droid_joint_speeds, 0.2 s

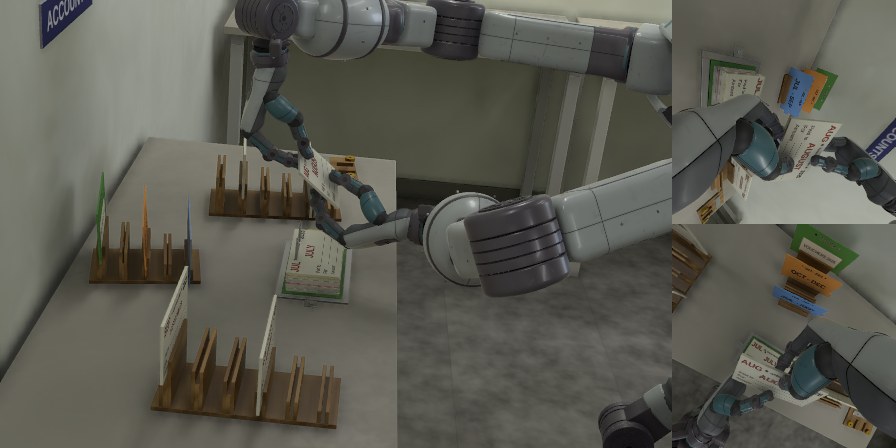R joints 118 22 -79 68 90 -104 46, 797 -54 225, -70 0 -71, 71 0 -70, 0, tips 16 47 152, 32 65 154, 4 66 154. L joints 111 34 -115 119 -23 -67 -96, 741 -53 170, 68 -59 44, -61 -13 78, 22, tips 21 -37 153, 29 -79 154, 6 -79 155. Torso joints 407. Base. Camera 710 1671 907, 1 -91 -42, -100 -5 8

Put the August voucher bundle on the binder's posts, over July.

[0.00, 0.00, 0.00, 0.00, 0.00, 0.00, 0.00, 1.00, 0.000, 0.000, 0.000, -0.001, -0.006, -0.005, -0.002, -0.003, -0.008, 0.05, -0.15, -0.02, 0.04, 0.30, -0.46, -0.38, 0.81, 0.000, 0.000, 0.000, 0.000, 0.000, 0.000, 0.000, 0.000, 0.000, 0.000, 0.000, 0.000, 0.00]
